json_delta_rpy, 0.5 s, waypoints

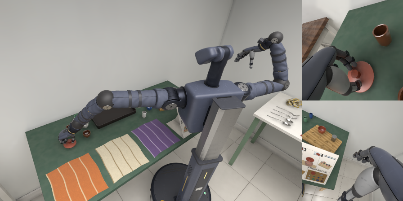R 260 -361 1322, -6 13 -99, 97 25 -3, 96, tips 15 -12 123, 21 106 124, 4 106 125, -13 107 122, -28 104 102. L 208 830 832, 0 0 -100, -27 -96 0, 33, tips 15 -23 124, 24 -71 125, 6 -70 125, -10 -40 66, -21 -39 60. Base. Camera -630 533 1760, 77 -23 -59, -24 -97 7

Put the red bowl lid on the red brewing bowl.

{"right": {"position": {"x": 0.1, "y": -0.1, "z": 0.0}, "thumb": {"thumb_x": -0.1, "thumb_y": 0.1, "thumb_z": 0.0}, "index": {"index_x": 0.0, "index_y": -0.1, "index_z": 0.0}}, "left": {"position": {"x": 0.0, "y": 0.1, "z": 0.0}, "grip": 0.17, "thumb": {"thumb_x": -0.2, "thumb_y": -8.5, "thumb_z": 0.0}, "index": {"index_x": 0.0, "index_y": 7.8, "index_z": 0.0}, "middle": {"middle_x": 0.0, "middle_y": 9.7, "middle_z": 0.0}, "ring": {"ring_x": -0.1, "ring_y": 0.2, "ring_z": -0.6}, "little": {"little_x": -0.4, "little_y": -0.1, "little_z": 0.1}}, "base": {"forward": 0.2, "left": 0.0, "turn_left": 0.0}}
